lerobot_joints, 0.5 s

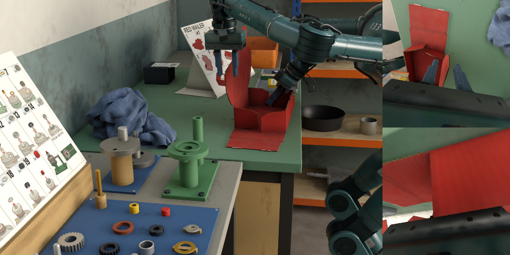R joints 88 25 -102 123 -134 89 -74, 435 -53 26, 59 -3 -81, 5 100 0, 2. L joints 102 37 -82 71 101 -106 -60, 538 231 198, -5 -10 -99, 99 -11 -4, 36. Torso joints 284. Base. Camera 309 1572 523, 23 -91 -34, -97 -24 -3
{"right_j1.pos": 88.4, "right_j2.pos": 24.9, "right_j3.pos": -102.0, "right_j4.pos": 123.0, "right_j5.pos": -133.5, "right_j6.pos": 89.0, "right_j7.pos": -74.5, "right_grip.pos": 2, "left_j1.pos": 101.9, "left_j2.pos": 37.1, "left_j3.pos": -82.5, "left_j4.pos": 70.6, "left_j5.pos": 101.1, "left_j6.pos": -105.8, "left_j7.pos": -59.6, "left_grip.pos": 33, "t1.pos": 283.9, "forward.pos": 0.0, "left.pos": 0.0, "turn_left.pos": 0.0}

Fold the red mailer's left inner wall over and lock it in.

{"right_j1.pos": 87.7, "right_j2.pos": 24.7, "right_j3.pos": -102.9, "right_j4.pos": 122.4, "right_j5.pos": -134.7, "right_j6.pos": 88.4, "right_j7.pos": -74.2, "right_grip.pos": 0, "left_j1.pos": 101.4, "left_j2.pos": 44.2, "left_j3.pos": -84.1, "left_j4.pos": 73.8, "left_j5.pos": 100.4, "left_j6.pos": -104.4, "left_j7.pos": -54.6, "left_grip.pos": 33, "t1.pos": 282.5, "forward.pos": 0.0, "left.pos": 0.0, "turn_left.pos": 0.0}
